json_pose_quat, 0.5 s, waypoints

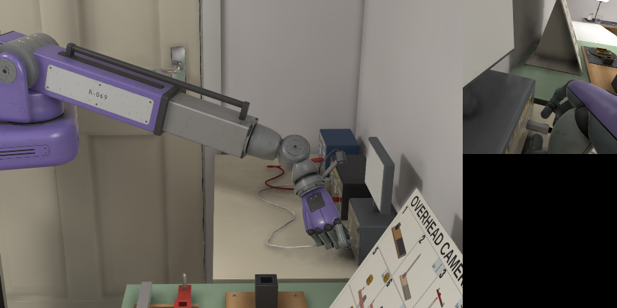R 686 -433 32, 50 -15 -85, -29 -96 0, 9, tips 17 27 104, 17 68 105, 6 34 82, -8 30 74, -18 31 65. Base. Camera 166 -1605 720, 21 91 -36, 97 -22 0
{"arm": {"position": [0.686, -0.433, 0.032], "rotation": [0.039, 0.953, -0.140, 0.267], "gripper": 0.009, "thumb": [0.017, 0.027, 0.104], "index": [0.017, 0.068, 0.105], "middle": [0.006, 0.034, 0.082], "ring": [-0.008, 0.030, 0.074], "little": [-0.018, 0.031, 0.065]}, "base": [0.000, 0.000, 0.000]}

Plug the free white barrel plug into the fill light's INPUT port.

{"arm": {"position": [0.675, -0.431, 0.058], "rotation": [0.039, 0.952, -0.140, 0.268], "gripper": 0.008, "thumb": [0.017, 0.028, 0.104], "middle": [0.006, 0.036, 0.086], "ring": [-0.009, 0.032, 0.077], "little": [-0.018, 0.033, 0.071]}}
